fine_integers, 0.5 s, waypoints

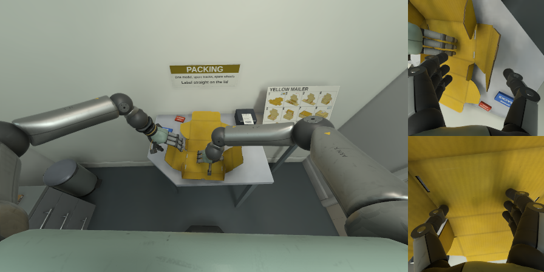R 528 -21 824, 34 5 -94, 2 100 6, 102, tips 0 -61 145, 23 59 147, 0 59 147, -23 59 147. L 525 175 941, 4 -38 -92, 4 92 -38, 99, tips 0 61 145, 23 -56 147, 0 -56 147, -23 -53 147. Base. Head 1 53. Camera 126 2 1564, 60 1 -80, 2 -100 0
52762,-2123,82410,423,27890,843,10205,0,-6092,14498,2303,5909,14663,0,5883,14677,-2303,5874,14673,52475,17537,94095,466,30331,-6035,9940,0,6097,14549,2303,-5632,14689,0,-5612,14677,-2303,-5317,14661,0,0,0,209,9200

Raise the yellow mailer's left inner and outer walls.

52468,-2159,81122,406,27932,910,9814,0,-5672,14611,2303,6051,14727,0,5870,14668,-2303,5907,14669,52566,16437,89398,457,30142,-7012,8371,0,5372,14494,2303,-4887,14683,0,-4682,14671,-2303,-4382,14657,-1,-1,0,206,9202
